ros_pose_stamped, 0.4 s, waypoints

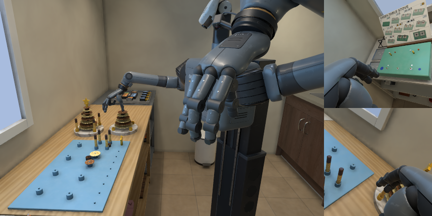R 353 -609 170, 4 20 -98, 99 -13 2, 93, tips 17 -6 123, 29 103 124, 6 104 125, -13 40 67. L 392 441 476, 0 0 -100, -94 -34 0, 96, tips 17 13 122, 29 -106 123, 6 -107 125, -18 -107 121. Base. Camera 599 706 596, -38 -87 -30, -92 40 1
right_pose: {position: {x: 0.3530, y: -0.6087, z: 0.1696}, orientation: {x: -0.747, y: -0.656, z: -0.084, w: 0.062}}
right_gripper: {position: 0.0934}
right_thumb: {thumb_x: 0.0170, thumb_y: -0.0062, thumb_z: 0.1235}
right_index: {index_x: 0.0288, index_y: 0.1032, index_z: 0.1244}
right_middle: {middle_x: 0.0056, middle_y: 0.1041, middle_z: 0.1247}
right_ring: {ring_x: -0.0131, ring_y: 0.0401, ring_z: 0.0668}
left_pose: {position: {x: 0.3924, y: 0.4407, z: 0.4762}, orientation: {x: -0.819, y: 0.574, z: 0.000, w: 0.001}}
left_gripper: {position: 0.0960}
left_thumb: {thumb_x: 0.0169, thumb_y: 0.0126, thumb_z: 0.1220}
left_index: {index_x: 0.0291, index_y: -0.1060, index_z: 0.1235}
left_middle: {middle_x: 0.0056, middle_y: -0.1069, middle_z: 0.1246}
left_ring: {ring_x: -0.0180, ring_y: -0.1070, ring_z: 0.1210}
base: {forward: 0.0000, left: 0.0000, turn_left: 0.000}

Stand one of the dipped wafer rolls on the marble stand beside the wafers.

right_pose: {position: {x: 0.4199, y: -0.5494, z: 0.1405}, orientation: {x: -0.730, y: -0.682, z: -0.039, w: 0.012}}
right_gripper: {position: 0.0554}
right_thumb: {thumb_x: 0.0171, thumb_y: 0.0159, thumb_z: 0.1237}
right_index: {index_x: 0.0270, index_y: 0.0827, index_z: 0.1247}
right_middle: {middle_x: 0.0056, middle_y: 0.0837, middle_z: 0.1247}
right_ring: {ring_x: -0.0132, ring_y: 0.0400, ring_z: 0.0662}
left_pose: {position: {x: 0.3931, y: 0.4410, z: 0.4759}, orientation: {x: -0.819, y: 0.574, z: 0.000, w: 0.001}}
base: {forward: -0.0001, left: 0.0000, turn_left: 0.000}
